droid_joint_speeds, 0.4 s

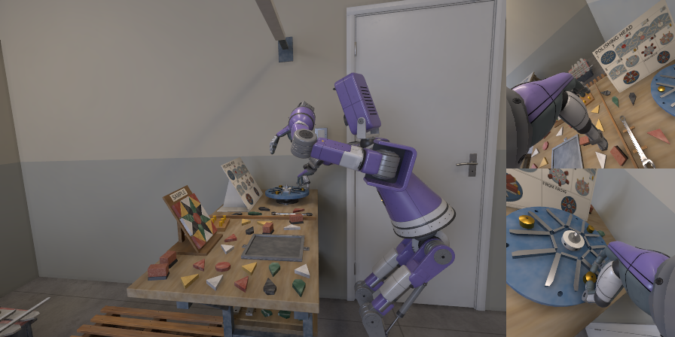R joints 126 91 -105 134 47 -85 94, 405 -398 74, 0 1 -100, 67 -74 -1, 10, tips 17 29 106, 18 64 108, 6 44 63, -10 42 56. L joints 133 4 -62 92 66 -115 77, 478 -79 343, 0 0 -100, -100 0 0, 96, tips 15 12 123, 21 -106 124, 4 -106 125, -13 -107 122. Torso joints 395. Base. Camera 320 1394 480, 21 -97 -15, -98 -21 -5

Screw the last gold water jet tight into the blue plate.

[-0.02, -0.65, 0.02, -0.50, 0.71, -0.94, 1.78, 1.00, 0.000, 0.000, 0.000, 0.000, 0.000, 0.000, 0.000, 0.000, 0.000, 0.000, 0.000, 0.000, 0.00, 0.00, 0.00, 0.00, 0.00, 0.00, 0.00, 0.00, 0.000, 0.000, 0.000, 0.000, 0.000, 0.000, 0.000, 0.000, 0.000, 0.000, 0.000, 0.000, 0.000, 0.000, 0.000, 0.000]
